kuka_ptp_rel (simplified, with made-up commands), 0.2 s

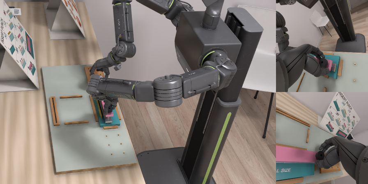R joints 120 16 -137 122 66 -69 139, 465 -104 101, 0 0 -100, 87 -50 0, 33, tips 12 16 104, 20 62 105, 6 62 105, -8 33 51, -18 33 46. L joints 102 32 -121 87 142 -68 -100, 464 103 100, 0 1 -100, 69 72 1, 34, tips 13 -16 104, 20 -62 105, 5 -62 105, -8 -35 51, -18 -34 47. Torso joints 689. Base. Camera 827 1305 1208, -29 -73 -62, -96 26 14

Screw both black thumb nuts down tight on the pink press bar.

R: PTP_REL {A1 -2.57, A2 11.22, A3 1.42, A4 2.36, A5 -11.56, A6 9.09, A7 -21.94}
R: GRIP(33.2)
R: SET_little({little_x -0.7, little_y 0.3, little_z 2.9})
L: PTP_REL {A1 2.39, A2 6.33, A3 -1.77, A4 10.05, A5 -7.64, A6 16.28, A7 23.62}
L: GRIP(33.5)
L: SET_ring({ring_x 0.1, ring_y 2.5, ring_z 2.5})
